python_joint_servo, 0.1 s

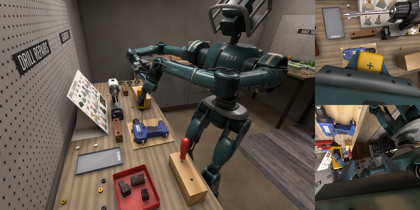R joints 79 84 -80 102 149 -84 -87, 356 -288 270, -17 85 -50, -98 -20 -1, 78. L joints 92 -3 -90 79 72 -70 48, 501 -161 217, 38 -30 -88, -61 -79 1, 42. Torso joints 426. Base. Camera 844 475 592, -51 -70 -50, -82 57 3
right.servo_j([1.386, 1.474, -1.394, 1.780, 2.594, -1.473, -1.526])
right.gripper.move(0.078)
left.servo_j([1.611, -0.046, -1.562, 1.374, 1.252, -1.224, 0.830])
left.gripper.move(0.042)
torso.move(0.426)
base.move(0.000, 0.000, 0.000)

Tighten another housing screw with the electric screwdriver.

right.servo_j([1.386, 1.472, -1.394, 1.776, 2.594, -1.474, -1.525])
left.servo_j([1.600, -0.048, -1.570, 1.367, 1.251, -1.217, 0.826])
left.gripper.move(0.032)
